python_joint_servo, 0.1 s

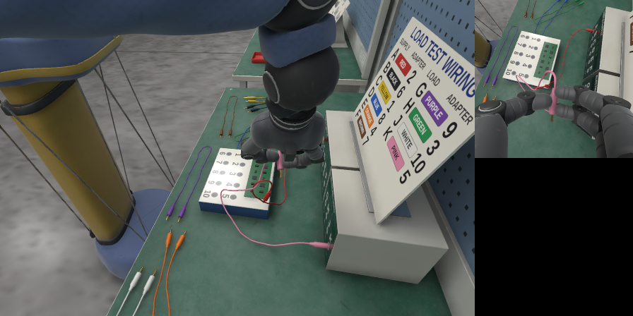R joints 89 74 -95 96 -71 26 115, 699 -505 1072, 2 50 -87, 100 0 2, 3, tips 0 -14 159, 15 10 160, -15 12 160. Torso joints 844. Base. Camera 640 -906 1416, -5 76 -65, 100 2 -5
arm.servo_j([1.559, 1.284, -1.661, 1.671, -1.243, 0.450, 2.001])
arm.gripper.move(0.003)
arm.move_thumb(0.000, -0.014, 0.159)
arm.move_index(0.015, 0.010, 0.160)
arm.move_middle(-0.015, 0.012, 0.160)
torso.move(0.844)
base.move(0.000, 0.000, 0.000)

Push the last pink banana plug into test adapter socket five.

arm.servo_j([1.440, 1.412, -1.580, 1.814, -0.926, 0.431, 2.395])
arm.gripper.move(0.000)
arm.move_thumb(0.000, -0.002, 0.152)
arm.move_index(0.015, 0.002, 0.155)
arm.move_middle(-0.015, 0.002, 0.155)
